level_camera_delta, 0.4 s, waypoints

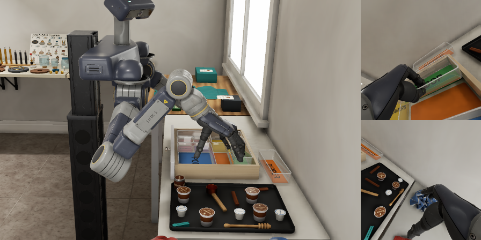R 117 462 1040, 0 100 0, 100 0 2, 96, tips 15 -12 123, 21 106 124, 4 106 125, -13 107 122, -28 104 102. L 227 661 1577, 19 98 -1, -98 19 -11, 0, tips 15 -40 124, 24 -51 126, 7 -53 125, -10 -43 56, -22 -42 51. Base. Camera 1531, 1 33 94, 100 -2 0

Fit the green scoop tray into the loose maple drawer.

R500500500500500500500 L501503500500500500500t508461477i494521489m497520487r500500500l500500500 B500500500
